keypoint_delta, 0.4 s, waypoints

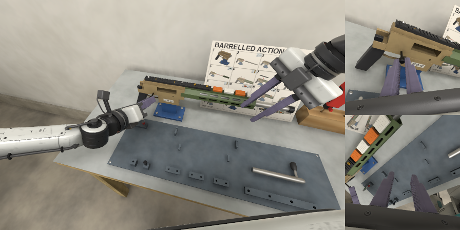R 229 320 276, -35 93 13, 42 28 -87, 38. L -89 415 413, 43 37 83, 84 -50 -21, 12. Base. Head -6 51. Camera 1343, 0 78 63, 100 0 0

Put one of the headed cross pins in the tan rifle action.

R500500500497499504501501496 L503500510490506504509494499 B500500500
